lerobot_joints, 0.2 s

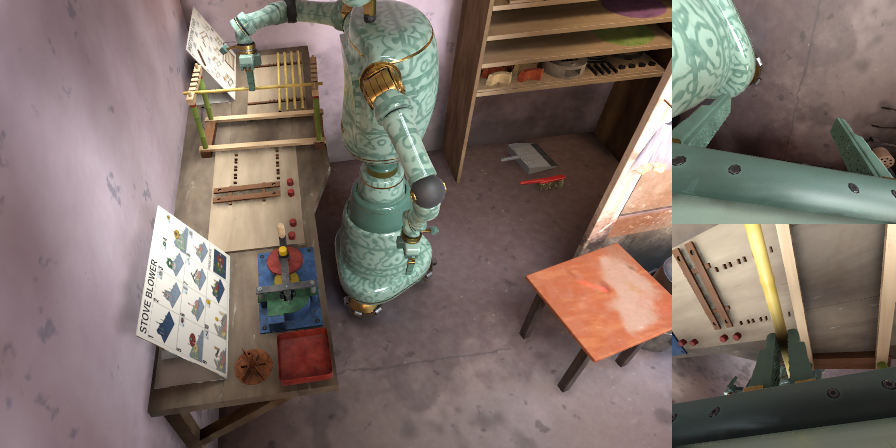R joints 82 48 -70 109 125 -108 -83, 454 -178 1067, 2 25 -97, -6 -96 -25, 10. L joints -24 62 -67 97 -14 -36 103, -22 362 636, 6 -4 -100, 8 100 -4, 110. Torso joints 376. Base. Camera 310 1436 2020, -6 -68 -73, -99 13 -4
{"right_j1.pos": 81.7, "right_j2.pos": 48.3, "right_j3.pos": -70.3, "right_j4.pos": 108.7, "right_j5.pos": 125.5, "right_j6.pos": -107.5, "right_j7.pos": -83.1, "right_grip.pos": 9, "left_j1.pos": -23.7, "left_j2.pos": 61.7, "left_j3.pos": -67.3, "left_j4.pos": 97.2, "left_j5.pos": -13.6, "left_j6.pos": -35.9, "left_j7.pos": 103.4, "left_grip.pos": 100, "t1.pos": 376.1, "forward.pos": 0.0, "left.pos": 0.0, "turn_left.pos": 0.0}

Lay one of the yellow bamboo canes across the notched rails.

{"right_j1.pos": 81.6, "right_j2.pos": 48.2, "right_j3.pos": -70.4, "right_j4.pos": 108.6, "right_j5.pos": 125.3, "right_j6.pos": -107.5, "right_j7.pos": -83.2, "right_grip.pos": 0, "left_j1.pos": -23.6, "left_j2.pos": 61.7, "left_j3.pos": -67.3, "left_j4.pos": 97.3, "left_j5.pos": -13.5, "left_j6.pos": -35.9, "left_j7.pos": 103.3, "left_grip.pos": 100, "t1.pos": 376.0, "forward.pos": 0.0, "left.pos": 0.0, "turn_left.pos": 0.0}
